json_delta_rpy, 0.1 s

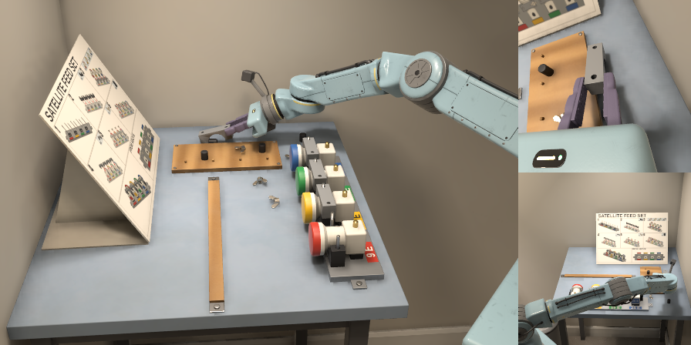R 876 -115 43, 75 51 -42, 56 -83 0, 23. Base. Camera -3 929 692, 53 -69 -49, -80 -61 -1

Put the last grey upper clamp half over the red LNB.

{"arm": {"position": {"x": -5.4, "y": -6.3, "z": 0.3}, "rotation": {"roll": 0.0, "pitch": 0.2, "yaw": 0.9}, "grip": 0.18}}
